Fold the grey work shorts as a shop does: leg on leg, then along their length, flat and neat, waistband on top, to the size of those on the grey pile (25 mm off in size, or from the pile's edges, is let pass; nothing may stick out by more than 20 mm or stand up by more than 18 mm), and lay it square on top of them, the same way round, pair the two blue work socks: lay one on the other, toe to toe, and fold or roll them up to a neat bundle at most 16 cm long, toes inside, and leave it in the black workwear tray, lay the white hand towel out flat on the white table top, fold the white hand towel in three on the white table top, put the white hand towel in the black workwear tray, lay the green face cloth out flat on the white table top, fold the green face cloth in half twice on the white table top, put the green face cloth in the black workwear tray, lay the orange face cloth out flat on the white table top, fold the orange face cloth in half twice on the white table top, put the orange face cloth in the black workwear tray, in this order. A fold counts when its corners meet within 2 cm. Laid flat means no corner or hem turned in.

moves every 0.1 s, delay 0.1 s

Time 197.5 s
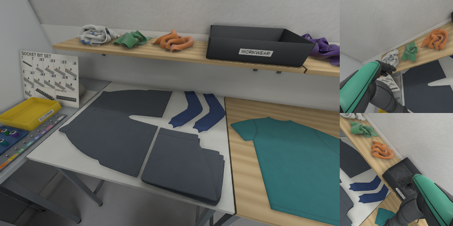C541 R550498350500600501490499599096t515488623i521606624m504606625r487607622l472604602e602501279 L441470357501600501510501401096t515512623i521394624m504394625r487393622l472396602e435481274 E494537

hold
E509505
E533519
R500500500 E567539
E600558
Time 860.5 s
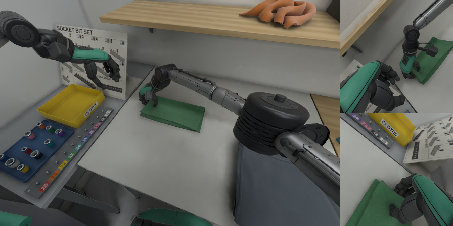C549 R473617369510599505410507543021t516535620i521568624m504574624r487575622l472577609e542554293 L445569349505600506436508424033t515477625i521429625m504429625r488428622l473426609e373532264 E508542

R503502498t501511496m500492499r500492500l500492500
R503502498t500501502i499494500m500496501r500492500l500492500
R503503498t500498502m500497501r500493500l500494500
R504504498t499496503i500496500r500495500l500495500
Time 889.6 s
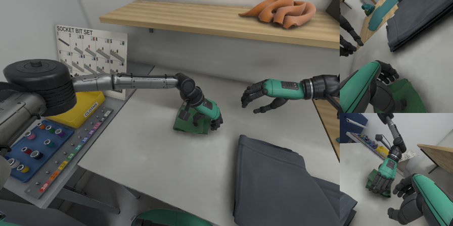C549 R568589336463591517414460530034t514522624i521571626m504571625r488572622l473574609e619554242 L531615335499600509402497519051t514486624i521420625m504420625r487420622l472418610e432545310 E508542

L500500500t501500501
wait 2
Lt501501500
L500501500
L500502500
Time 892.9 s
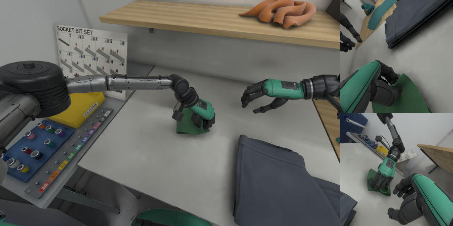C549 R568589336463591517414460530034t514522624i521571626m504571625r488572622l473574609e620554242 L527616337499600509402498519004t517458621i521439624m504439624r487441622l472440610e429545310 E508542

L496501501t503474486m500510496r500502500l500502500
L496502501i500520492r500503500
Lt503473486m501511496
Li499521492
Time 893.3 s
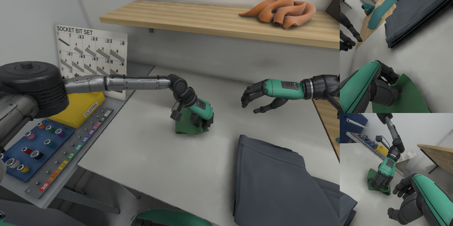C549 R568589336463591517414460530034t514522624i521571626m504571625r488572622l473574609e620554242 L526616337500600509402498519003t517457621i521439625m504439624r487442622l472442610e428545310 E508542

L499501500l500501500
Lt503473485r500502499
L499502500t503472485m500512496r500503499l500502500
Li498522491m500512495
hold
Lm500512495
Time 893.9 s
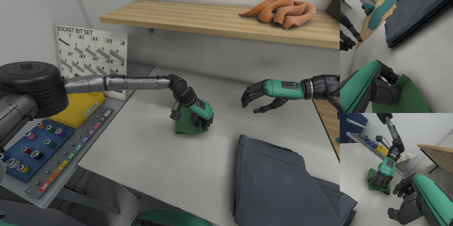C549 R568589336463591517414460530034t514522624i521571626m504571625r488572622l473574609e620554242 L525616337499600509402498519003t515457621i518439625m504440625r487444622l472444610e428545310 E508542

Lt505471484
hold
Lr501502500
hold
L500500500
L499497501500500499500l500501500
L498493501500500498500
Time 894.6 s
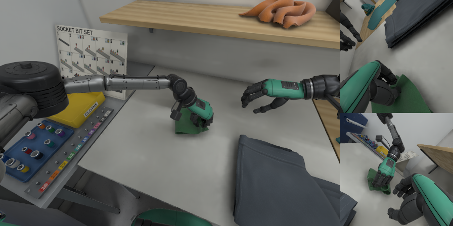C549 R568589336463591517414460530034t514522624i521571626m504571625r488572622l473574609e620554242 L525615337499600509402498519003t514458622i516439625m503441625r488446622l472444610e428545310 E508542

L498491501499500498500
L498489501499500497500i504523491
L496489501500500497500
L494488500500500496500
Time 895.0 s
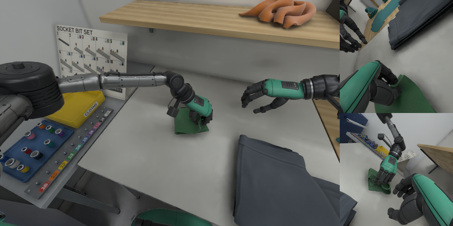C549 R568589336463591517414460530034t514522624i521571626m504571625r488572622l473574609e620554242 L524611337503600508402502519003t515458622i517439625m503441625r488446622l472445610e425545309 E508542

L493488501499500496500t505470484m501512495
L493489501499501496500
L496492501499500497500
Li502524490m501513494r500502500l500501500
